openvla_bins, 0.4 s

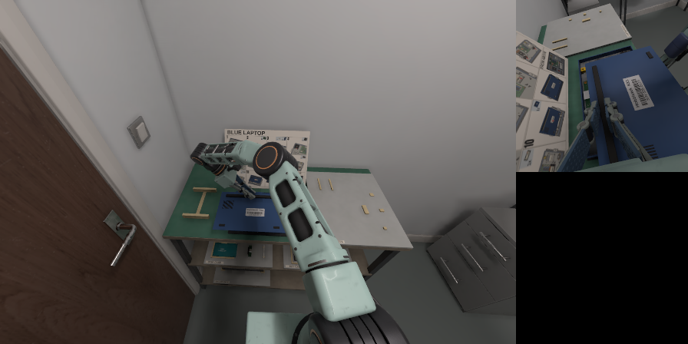R -34 98 862, 64 59 50, -5 68 -73, 13. Base. Head 2 43. Camera 753, 0 -73 -68

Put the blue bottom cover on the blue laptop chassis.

135 127 133 128 128 128 15 128 128 128 128 128
